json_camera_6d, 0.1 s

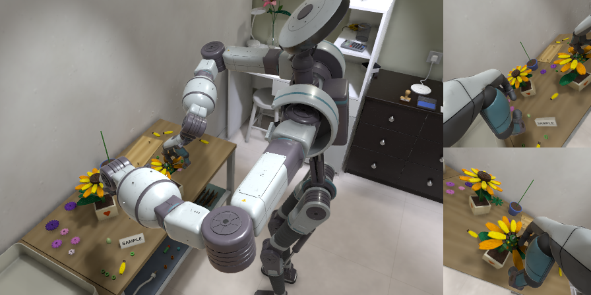R -195 72 1564, 9 80 59, -83 -26 49, 38, tips 22 17 145, 23 95 145, 9 54 92. L -375 184 1287, 0 77 64, 68 47 -57, 14, tips 24 -34 133, 26 -82 135, 9 -54 93. Base. Camera 1271, 0 -77 -64
{"right": {"position": [-0.195, 0.072, 1.564], "rotation": [-0.549, 0.535, -0.641, -0.830, -0.265, 0.490], "gripper": 0.038, "thumb": [0.022, 0.017, 0.145], "index": [0.023, 0.095, 0.145], "middle": [0.009, 0.054, 0.092]}, "left": {"position": [-0.375, 0.184, 1.287], "rotation": [0.737, -0.433, 0.519, 0.675, 0.472, -0.567], "gripper": 0.014, "thumb": [0.024, -0.034, 0.133], "index": [0.026, -0.082, 0.135], "middle": [0.009, -0.054, 0.093]}, "base": [0.000, 0.000, 0.000]}

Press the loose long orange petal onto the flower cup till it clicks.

{"right": {"position": [-0.195, 0.078, 1.569], "rotation": [-0.547, 0.541, -0.639, -0.830, -0.250, 0.498], "gripper": 0.041, "thumb": [0.022, 0.017, 0.145], "index": [0.022, 0.102, 0.148], "middle": [0.009, 0.054, 0.093]}, "left": {"position": [-0.377, 0.185, 1.287], "rotation": [0.737, -0.433, 0.518, 0.675, 0.471, -0.567], "gripper": 0.014, "thumb": [0.024, -0.034, 0.133], "index": [0.026, -0.082, 0.135], "middle": [0.009, -0.054, 0.093]}, "base": [0.000, 0.000, 0.000]}
